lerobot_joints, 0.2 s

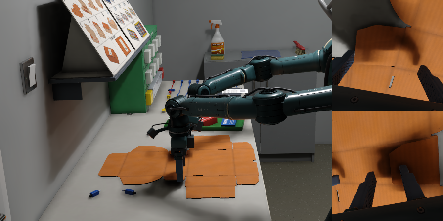R joints 80 21 -90 64 88 -56 38, 630 -48 32, 29 37 -88, 14 -93 -35, 40. L joints 85 13 -93 46 90 -83 34, 618 134 32, 1 -2 -100, 3 -100 2, 105. Torso joints 376. Base. Camera 454 1658 667, 12 -95 -28, -99 -11 -6
{"right_j1.pos": 80.4, "right_j2.pos": 20.6, "right_j3.pos": -89.6, "right_j4.pos": 64.4, "right_j5.pos": 87.7, "right_j6.pos": -55.6, "right_j7.pos": 37.8, "right_grip.pos": 37, "left_j1.pos": 84.9, "left_j2.pos": 13.4, "left_j3.pos": -92.8, "left_j4.pos": 45.6, "left_j5.pos": 90.1, "left_j6.pos": -82.8, "left_j7.pos": 33.8, "left_grip.pos": 96, "t1.pos": 376.2, "forward.pos": 0.0, "left.pos": 0.0, "turn_left.pos": 0.0}

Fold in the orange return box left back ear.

{"right_j1.pos": 79.7, "right_j2.pos": 20.3, "right_j3.pos": -89.5, "right_j4.pos": 63.7, "right_j5.pos": 88.1, "right_j6.pos": -55.2, "right_j7.pos": 37.1, "right_grip.pos": 37, "left_j1.pos": 86.2, "left_j2.pos": 12.5, "left_j3.pos": -91.8, "left_j4.pos": 45.5, "left_j5.pos": 90.7, "left_j6.pos": -84.2, "left_j7.pos": 34.3, "left_grip.pos": 95, "t1.pos": 375.9, "forward.pos": -0.1, "left.pos": 0.0, "turn_left.pos": 0.0}
